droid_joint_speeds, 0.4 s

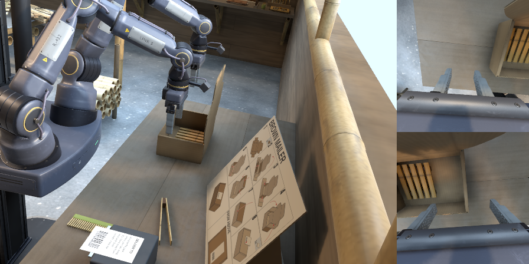R joints -72 59 -57 85 32 68 17, 433 73 129, 1 1 -100, -6 -100 -1, 110. L joints -16 24 -49 90 0 64 -32, 440 412 154, 1 0 -100, -6 -100 0, 45. Torso joints 441. Base. Camera 605 -1067 691, -7 89 -45, 98 15 13

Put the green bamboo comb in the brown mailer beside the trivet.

[-0.08, -0.41, -0.23, 0.68, -0.18, -0.29, -0.36, 0.00, 0.00, 0.00, 0.00, 0.00, 0.00, 0.00, 0.00, 0.59, -0.001, 0.000, 0.000, 0.000]
